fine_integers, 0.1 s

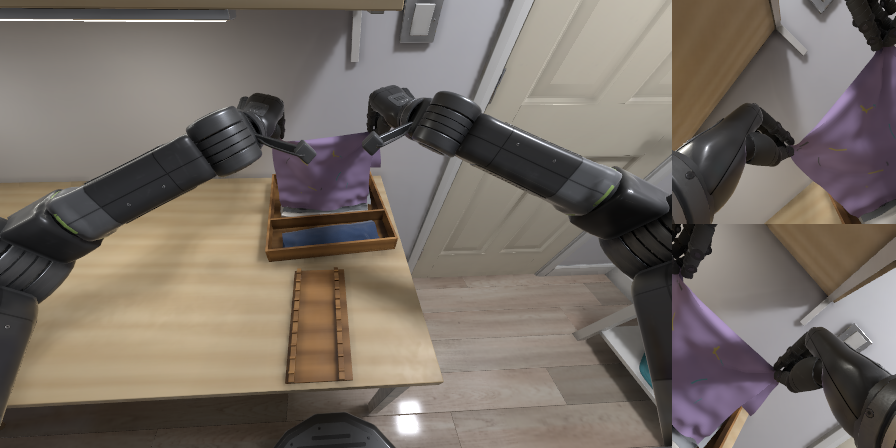R 690 -121 264, 64 5 -77, 71 33 61, 0, tips 15 38 125, 22 49 125, 3 48 126, -12 46 122, -28 49 109. L 670 96 260, 64 5 -76, -75 21 -62, 0, tips 15 -38 126, 23 -51 126, 4 -51 126, -12 -47 122, -28 -49 109. Base. Head -3 36. Camera 169 -5 497, 69 -4 -72, -5 -100 1
69008,-12058,26406,14470,20930,5845,0,1507,3774,12475,2212,4903,12529,348,4805,12567,-1244,4645,12182,-2798,4936,10923,67006,9618,25960,-15984,19423,-5260,0,1470,-3786,12555,2265,-5091,12589,429,-5051,12597,-1228,-4687,12196,-2808,-4870,10939,0,0,0,-528,6292

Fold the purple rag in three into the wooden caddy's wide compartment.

70082,-11977,25502,14611,21089,5740,0,1583,4958,12041,2063,4155,12268,432,4524,12433,-1243,4716,12180,-2772,4961,10922,67783,9716,24750,-16126,19617,-5040,0,1564,-5212,12106,2071,-4153,12294,451,-4696,12428,-1254,-4770,12193,-2796,-4946,10938,0,1,0,-526,6306
